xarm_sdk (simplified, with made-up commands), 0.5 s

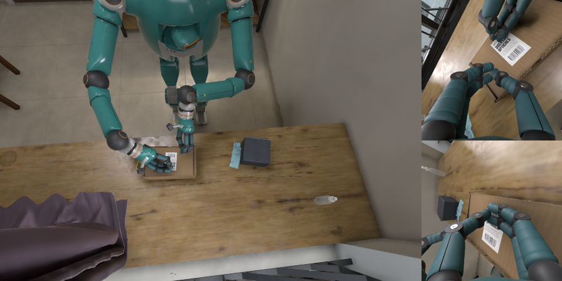R 664 -87 455, 34 67 -66, 19 -73 -65, 0, tips 0 -10 144, 12 1 146, -12 -2 144. L 598 -19 479, 71 -14 -69, -63 -55 -54, 0, tips 0 4 145, 12 -5 146, -12 -5 146. Base. Camera 866 31 1354, -32 7 -94, 9 99 5
right.set_servo_cartesian([664.2, -87.1, 454.9, -135.3, -22.2, -5.8])
right.set_gripper_position(0)
right.move_thumb(0.0, -9.9, 144.0)
right.move_index(11.5, 1.1, 145.8)
right.move_middle(-11.5, -1.7, 143.8)
left.set_servo_cartesian([597.8, -18.9, 478.9, -141.9, -28.7, -69.6])
left.set_gripper_position(0)
left.move_thumb(0.0, 4.5, 145.0)
left.move_index(11.5, -4.6, 146.2)
left.move_middle(-11.5, -4.8, 146.1)
base.move(0.0, 0.0, 0.0)

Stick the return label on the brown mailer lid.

right.set_servo_cartesian([664.7, -87.6, 450.9, -135.3, -22.1, -5.8])
right.set_gripper_position(1)
right.move_thumb(0.0, -9.3, 143.5)
right.move_index(11.5, 1.0, 145.8)
right.move_middle(-11.5, 4.4, 146.2)
left.set_servo_cartesian([606.3, -4.8, 449.3, -142.8, -35.5, -60.3])
left.move_thumb(0.0, 2.2, 144.0)
left.move_index(11.5, -2.7, 145.3)
left.move_middle(-11.5, -2.9, 145.2)
